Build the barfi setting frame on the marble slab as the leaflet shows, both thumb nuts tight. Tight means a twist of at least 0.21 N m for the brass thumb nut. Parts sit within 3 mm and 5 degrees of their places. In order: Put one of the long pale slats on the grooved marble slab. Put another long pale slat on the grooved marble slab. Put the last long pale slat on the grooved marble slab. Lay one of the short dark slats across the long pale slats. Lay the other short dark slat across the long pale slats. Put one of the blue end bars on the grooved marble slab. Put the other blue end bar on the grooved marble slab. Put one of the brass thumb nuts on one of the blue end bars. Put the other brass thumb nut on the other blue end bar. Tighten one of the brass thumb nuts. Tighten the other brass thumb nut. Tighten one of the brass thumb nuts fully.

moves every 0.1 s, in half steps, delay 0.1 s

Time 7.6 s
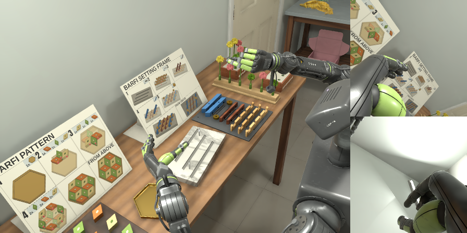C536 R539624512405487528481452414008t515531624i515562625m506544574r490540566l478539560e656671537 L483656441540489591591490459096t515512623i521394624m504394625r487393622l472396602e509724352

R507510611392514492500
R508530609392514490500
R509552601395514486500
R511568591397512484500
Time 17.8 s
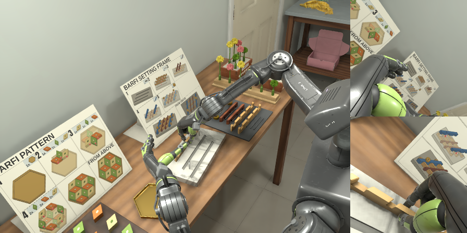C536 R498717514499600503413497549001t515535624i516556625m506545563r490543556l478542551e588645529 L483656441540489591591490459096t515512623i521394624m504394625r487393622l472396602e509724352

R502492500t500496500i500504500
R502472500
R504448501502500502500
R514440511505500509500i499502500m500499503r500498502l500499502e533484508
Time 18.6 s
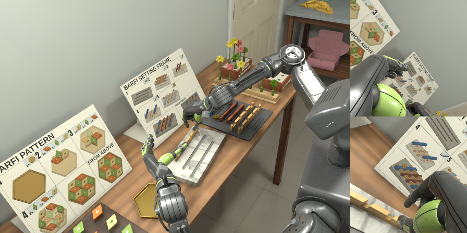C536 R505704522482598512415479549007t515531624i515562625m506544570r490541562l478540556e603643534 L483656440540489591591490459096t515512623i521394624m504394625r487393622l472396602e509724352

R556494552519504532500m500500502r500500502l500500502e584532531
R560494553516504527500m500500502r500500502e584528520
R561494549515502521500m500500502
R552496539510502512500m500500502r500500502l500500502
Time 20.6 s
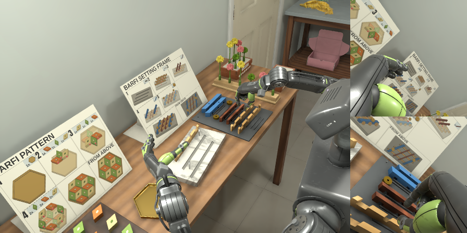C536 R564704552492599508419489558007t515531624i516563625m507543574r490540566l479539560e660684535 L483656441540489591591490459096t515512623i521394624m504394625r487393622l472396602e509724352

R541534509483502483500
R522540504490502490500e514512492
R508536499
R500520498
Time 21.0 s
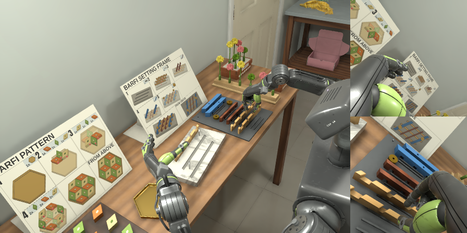C536 R570713553500600499420500559007t515531624i516563625m507543574r490540566l479539560e662688533 L483656441540489591591490459096t515512623i521394624m504394625r487393622l472396602e509724352

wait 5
R498498498
hold
R498498498
hold
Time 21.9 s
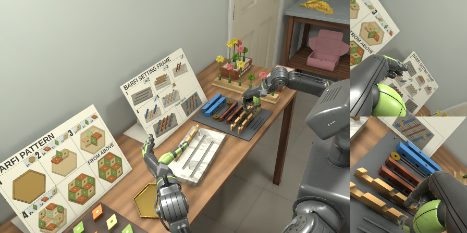C536 R570713553500600500420500559007t515531624i516563625m507543574r490540566l479539560e662688533 L483656441540489591591490459096t515512623i521394624m504394625r487393622l472396602e509724352

hold
R501514496
R503532496502500500500t499504500i500495500
R503536496
R500528498
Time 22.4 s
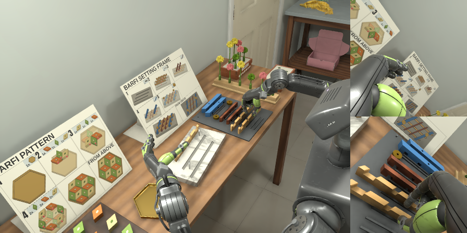C536 R570718553500600500420500559005t515533624i515561626m507543574r490540566l479539560e663690532 L483656441540489591591490459096t515512623i521394624m504394625r487393622l472396602e509724352

R500514498t500503500i501495500
Rt501503500i501495500
Rt500499500i500499500
Rt501504499i501495498l500500499
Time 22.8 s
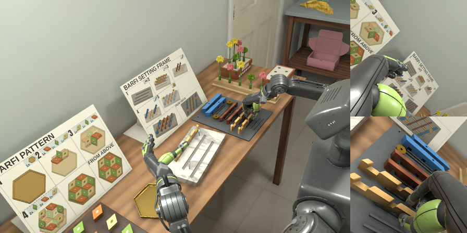C536 R570721553500600500420499559001t515535624i516557626m507543574r490540566l479539560e664691532 L483656441540489591591490459096t515512623i521394624m504394625r487393622l472396602e509724352

R500494498t501509497i501491496m500500497r500500498l500500497
R500470498t501513496i502488495r500500497l501500497
R498442498m500500497r500500497
R496426497t501513496i502489496m500500497r500500497l501501497
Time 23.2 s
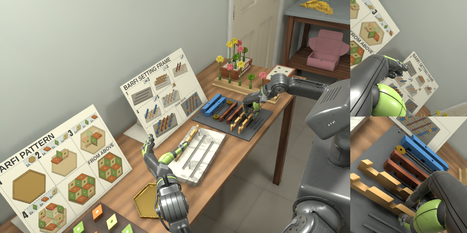C536 R570717553499600500420499559000t515535624i516556625m507544571r490540563l479539557e663689533 L483656441540489591591490459096t515512623i521394624m504394625r487393622l472396602e509724352

R493424493500500498500m500500497r500500497
R470436475500498498500m500500497
R445454456500496500500t502512496m500500497r500500497l500500498
R425476441500494500500
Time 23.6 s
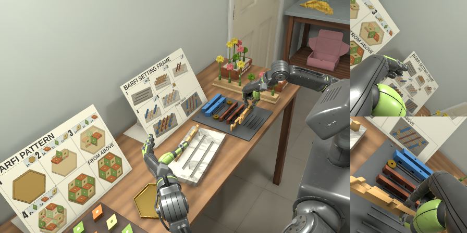C536 R566703549500600501419500559000t515536624i516556625m507544568r490540561l479540554e657676537 L483656441540489591591490459096t515512623i521394624m504394625r487393622l472396602e509724352

R418492435500494500500i502488496m500500497r500501497l500500498
R423498438500494500500e433410511
R434498448m500500497l500501498
R452498461500496502500
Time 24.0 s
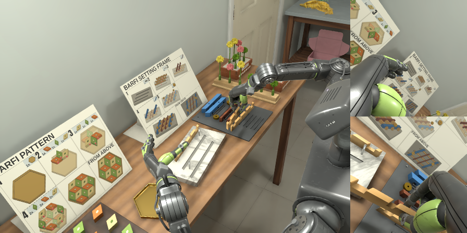C536 R549701537501600501417501555000t515536624i517556626m507544565r491540558l479540552e643656539 L483656441540489591591490459096t515512623i521394624m504394625r487393622l472396602e509724352

R464498472m500501498r499501499
R465498470500498502500
R457498464500498502500
R452498459500496500500r500502499l500501500
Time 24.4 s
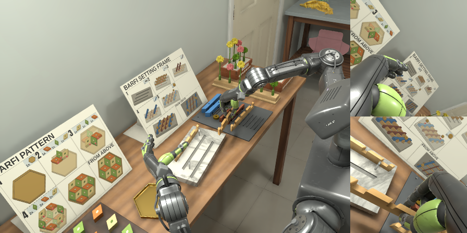C536 R540701530500600501416500554000t515536624i517556626m507545563r490541557l479541551e633647538 L483656441540489591591490459096t515512623i521394624m504394625r487393622l472396602e509724352

R452498461500496500500
R459498467500496502500
R466498472
R463496469500498500500e453486492
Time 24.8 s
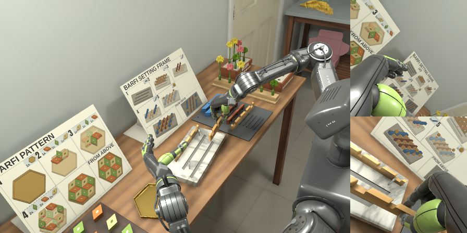C536 R531701522500600501414500551000t515536624i517556626m507545563r490543556l478542551e622641536 L482656441540489591591490459096t515512623i521394624m504394625r487393622l472396602e509724352

R450496459500496500500
R436498446500494502500
R423498438500494502500
R422504436500494500500
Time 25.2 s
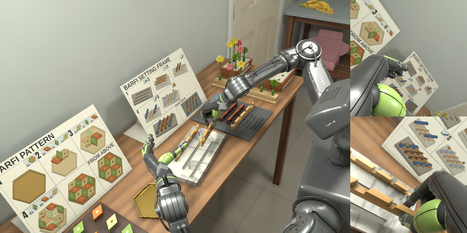C536 R518701513500600500413500549000t515536624i517556626m507545563r490543556l478542551e605636531 L483656441540489591591490459096t515512623i521394624m504394625r487393622l472396602e509724352

R429514441
R456530462500498502500e440512484
R481546482500498502500e465532504
R496548497e480536513
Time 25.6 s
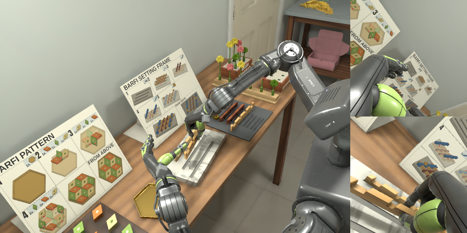C536 R505706502501600500412500547000t515536624i517556626m507545563r490543556l478542551e591637527 L482656440540489591591490459096t515512623i521394624m504394625r487393622l472396602e509724352

R502540500
R502522500
hold
hold
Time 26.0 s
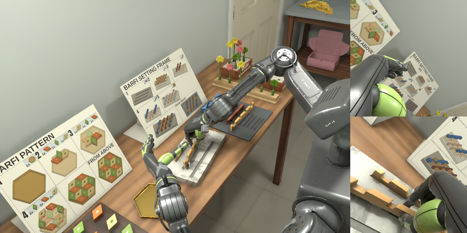C536 R505714502500600500411500546000t515536624i517556626m507545563r490543556l478542551e590641528 L483656441540489591591490459096t515512623i521394624m504394625r487393622l472396602e509724352

hold
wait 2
R504498501t503512496
hold
R504498501
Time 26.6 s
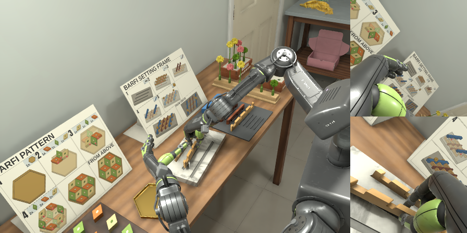C536 R505714502500600500411500546000t515536624i517556626m507545563r490543556l478542551e590641528 L482656441540489591591490459096t515512623i521394624m504394625r487393622l472396602e509724352

hold
hold
R502496500
R502498500502500502500
R502500500501502504500
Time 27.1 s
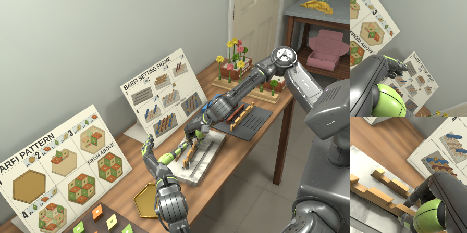C536 R505714502500600501411499546000t515536624i517556626m507545563r490543556l478542551e590641528 L482656441540489591591490459096t515512623i521394624m504394625r487393622l472396602e509724352

R502500500501504504500
R502500500501506504500
R502502500
R502506498502502502500
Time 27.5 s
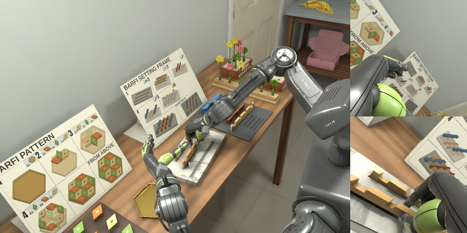C536 R505714503497600502413497549000t515536624i517556626m507545563r490543556l478542551e590641528 L483656441540489591591490459096t515512623i521394624m504394625r487393622l472396602e509724352

R502508498
R502508500500500500500
R502506500
R502508500
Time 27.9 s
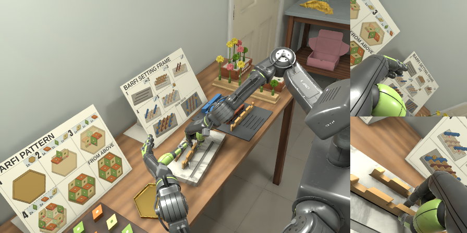C536 R505716503497600502413496549000t515536624i517556626m507545563r490543556l478542551e589642528 L482656441540489591591490459096t515512623i521394624m504394625r487393622l472396602e509724352

R502506500
R502502500
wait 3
Rt502509497i501491497
Rt500503499i500497499
R502496500t500499500i500501500
R502492500t500497500i500503500
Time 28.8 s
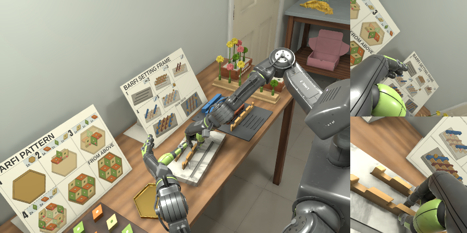C536 R505717503497600502413496549000t515536624i516557626m507545563r490543556l478542551e589642528 L483656441540489591591490459096t515512623i521394624m504394625r487393622l472396602e509724352

R502470500t500496500i500504500
R504448501502500502500e518484499
R518440511505500509500e539484509
R536446526509502518500i499502500m500499505r500498504l501498502e559490520
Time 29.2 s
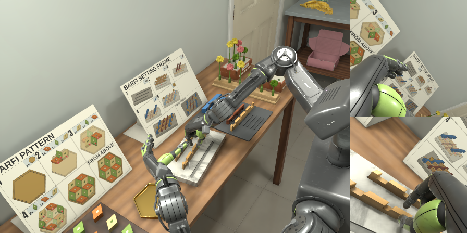C536 R506710503495600503413494549006t515532624i516561626m507545563r490543556l478542551e594639529 L482656441540489591591490459096t515512623i521394624m504394625r487393622l472396602e509724352

R548464539514502527500m500499504r500499504l501497503e574504529
R555484546517502531500m500499508r500498507l500499504e579522534
R560494551519504532500l500499503e585540539
R563494549517504531500r500500504e589550536
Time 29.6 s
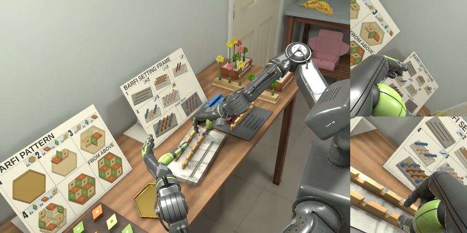C536 R515704512475596514417472549007t515531624i515562626m507543569r490541561l478540555e611643536 L483656441540489591591490459096t515512623i521394624m504394625r487393622l472396602e509724352

R561496549514504523500m499500502r500500502l500500502
R557496546512504514500m499500502r500500502l500500502
R544496538509504506500
R533498530506504501500m500500502r500500502l500500502
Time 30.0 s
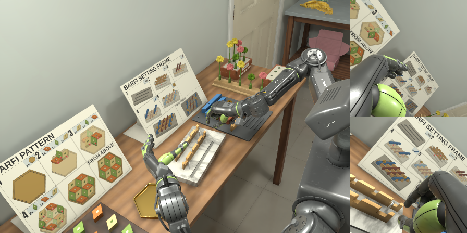C536 R527703523462589524424455548007t515531624i515562626m506543572r490541565l478539557e628653541 L483656441540489591591490459096t515512623i521394624m504394625r487393622l472396602e509724352

R535496532504504499500
R544498540505504497500l501500502
R548498543505504495500
R544498538505504495500
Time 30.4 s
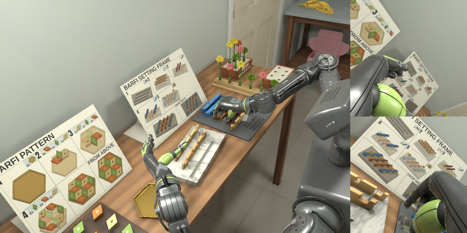C536 R535703531464589528425454548007t515531624i515562626m506543574r490541566l479539559e641660541 L483656441540489591591490459096t515512623i521394624m504394625r487393622l472396602e509724352

R537498533
R531500530501502496500
R540500541496504489500
R550500551491506482500
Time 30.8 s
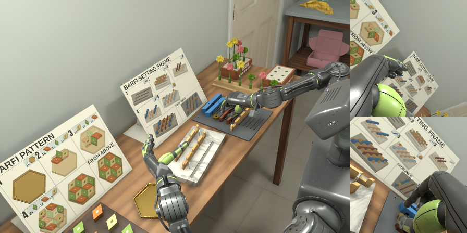C536 R543703539467590529424456549007t515531624i515562626m506543574r490541566l479539560e651670539 L483656441540489591591490459096t515512623i521394624m504394625r487393622l472396602e509724352

R552502553482504477500
R550502553476504474500
R546502550474504473500
R543504546474502475500
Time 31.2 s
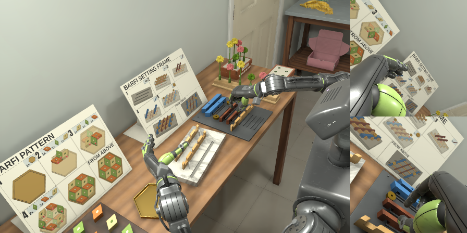C536 R555704551484597517421477556007t515531624i515562626m506543574r490541566l479539560e657677537 L483656441540489591591490459096t515512623i521394624m504394625r487393622l472396602e509724352

R538516539475502478500
R531530532481502481500
R517540519490502488500
R505538505
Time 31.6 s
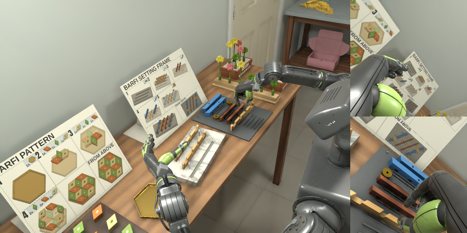C536 R563709558499600501419499559007t515531624i515562626m506543574r490541566l479539560e657677537 L483656441540489591591490459096t515512623i521394624m504394625r487393622l472396602e509724352

R502522498
hold
hold
hold
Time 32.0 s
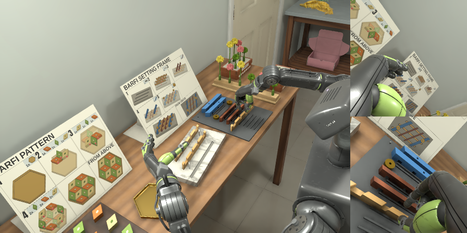C536 R563714558500600500420500560007t515531624i515562626m506543574r490541566l479539560e658679536 L483656441540489591591490459096t515512623i521394624m504394625r487393622l472396602e509724352

hold
R498498498
hold
R499498496
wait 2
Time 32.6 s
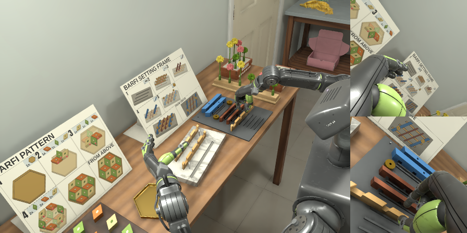C536 R563714558500600500420500560007t515531624i515562626m506543574r490541566l479539560e657678537 L483656441540489591591490459096t515512623i521394624m504394625r487393622l472396602e509724352

hold
R500514500
R502530500t500504501i501494500
R502534500
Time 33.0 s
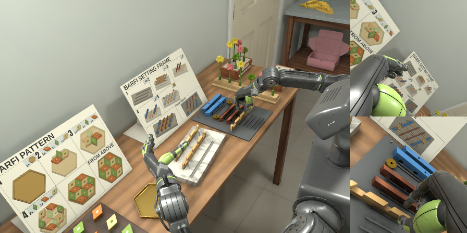C536 R563717558500600500420500560006t515532624i516561626m506543574r490541566l479539560e658679536 L483656441540489591591490459096t515512623i521394624m504394625r487393622l472396602e509724352

R502528498t500504500i501494500
R500514498t500506500i501494500
Rt500503499i500497499
Rt501508498i501492497m500500499r500500498l500500499
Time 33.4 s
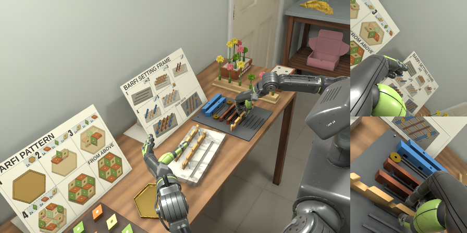C536 R563721558500600500420500560000t515535625i516557627m506543574r490541566l479539560e658680536 L483656441540489591591490459096t515512623i521394624m504394625r487393622l472396602e509724352

Rt501512495i501488494m500500497r500500497l500500497
R500494498t501514495i502486494
R500468498t501514495m500500497r500500497
R500440498m500500497r500500497l501501498
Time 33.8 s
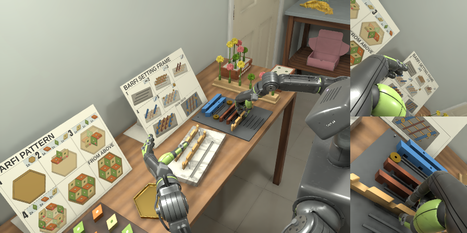C536 R563719558500600500420500560000t515536624i516556625m506543571r490541563l479539557e658680536 L483656441540489591591490459096t515512623i521394624m504394625r487393622l472396602e509724352

R499424496m500500497l501501498
R494420489m500500497r500500497l501501498
R475434467500498500500m500500497r500500497l500500498
R455456442498496498500e463440514
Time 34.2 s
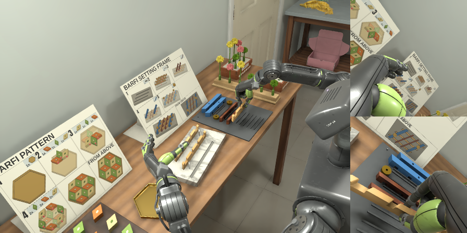C536 R561704555500600500419499559000t514536624i516556625m506544567r490541560l479540554e655673538 L483656441540489591591490459096t515512623i521394624m504394625r487393622l472396602e509724352

R442478421500494498500t502514496m500500497r500501497l500500498e451432512
R436494412500494500500
R440496423500494502500
R451500433m500501498r499501498l500501499
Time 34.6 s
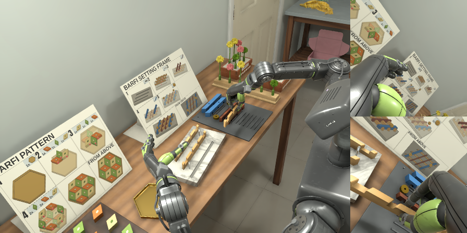C536 R548701539500600500417500556000t515536624i516556625m506544565r490541557l479540552e643658539 L483656441540489591591490459096t515512623i521394624m504394625r487393622l472396602e509724352

R464498449500496500500
R472496461
R472498461500498502500
R467498454500496502500
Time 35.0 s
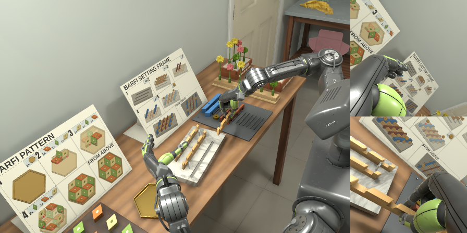C536 R541701529500600500416500554000t515536625i516556625m506545563r490542556l478541551e634649539 L483656441540489591591490459096t515512623i521394624m504394625r487393622l472396602e509724352

R464498447
R462498447500496500500e446470493
R467498454e452480494
R474496463500498502500e461482491
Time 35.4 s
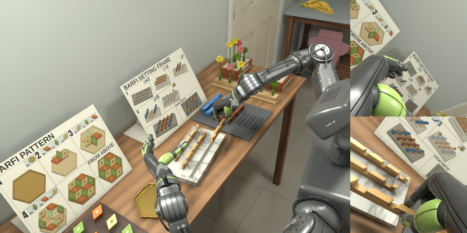C536 R533701518501600500414500552000t515536625i516556625m506545563r490542556l478541551e623643537 L483656441540489591591490459096t515512623i521394624m504394625r487393622l472396602e509724352

R471496458500496502500e457478489
R462498447
R451498431498496500500
R441498419500494500500
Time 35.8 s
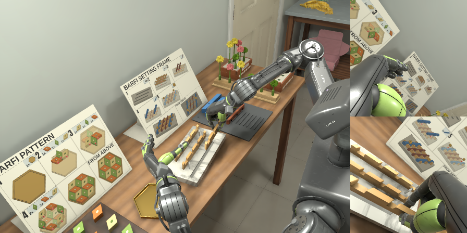C536 R525701507500600500413500550000t515536625i516556625m506545563r490542556l478541551e611636533 L483656441540489591591490459096t515512623i521394624m504394625r487393622l472396602e509724352

R439502417500494500500
R444512423500494502500e414494467
R464530449e435526491
R486548477e456546509
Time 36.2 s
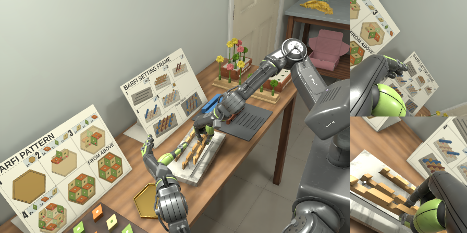C536 R513705492500600500411500546000t515536625i516556625m506545563r490542556l478541551e593635526 L482656440540489591591490459096t515512623i521394624m504394625r487393622l472396602e509724352

R497550493e473542514
R502540498e484532511
R502520498
R502506500
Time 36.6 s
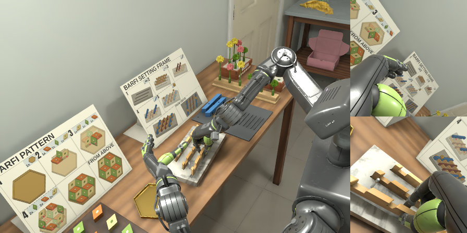C536 R512713491500600500411500546000t515536625i516556625m506545563r490542556l478541551e589642528 L483656441540489591591490459096t515512623i521394624m504394625r487393622l472396602e509724352

hold
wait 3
R504498501t503514495r500501500l500501499
hold
hold
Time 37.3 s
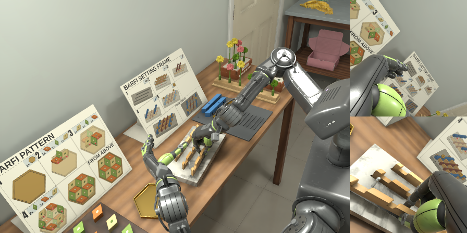C536 R512714491500600500411500546000t515536624i516556625m506545563r490542556l478542551e589642529 L482656441540489591591490459096t515512623i521394624m504394625r487393622l472396602e509724352

hold
R502500502501504496500e496508501
R502504502499506494500e489516502
R502508502
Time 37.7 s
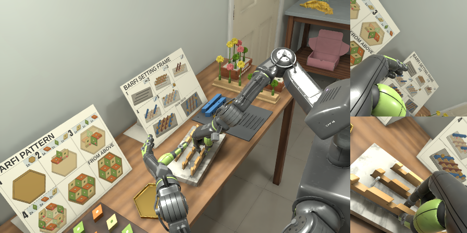C536 R512714491502600500412501548000t515536624i516556625m506545563r490543556l478542551e588643529 L483656441540489591591490459096t515512623i521394624m504394625r487393622l472396602e509724352

R500508500500502500500
R502506500
R502506498
R502508500
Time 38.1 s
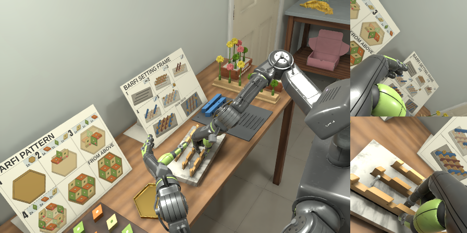C536 R512716491502600500413502549000t515536624i516556625m506545563r490543556l478542551e587644529 L482656441540489591591490459096t515512623i521394624m504394625r487393622l472396602e509724352

R502510500e495514503
hold
hold
hold
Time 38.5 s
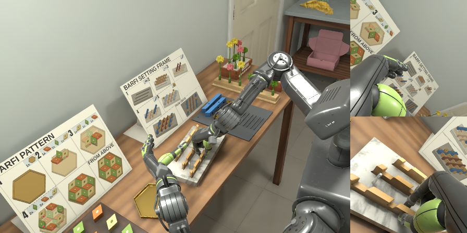C536 R512718491502600500413502549000t515536624i516556626m506545563r490543556l478542551e587646529 L483656440540489591591490459096t515512623i521394624m504394625r487393622l472396602e509724352

Rt502510497i502490497
R502498500t501503499i501497499
Rt500499500i500501500
R502494500t500497500i499503500
R502472500t500495500i499505500
R504448501
R510438510503500509500
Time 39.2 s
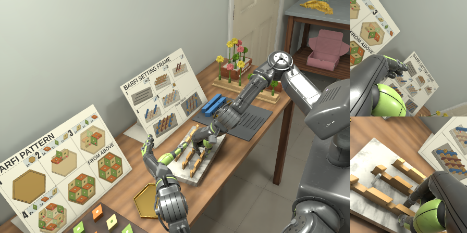C536 R512712492502600500413502549007t515532624i516561626m506545563r490543556l478542551e589643529 L482656441540489591591490459096t515512623i521394624m504394625r487393622l472396602e509724352

R520444524507502517500t500499500m500499504r500498504l500499501
R530462540512502524500r500499504l501498505e560502527
R534482548513502529500t500501500m500499508r500498507l500498504
R538492551515504533500l501498506e570514528
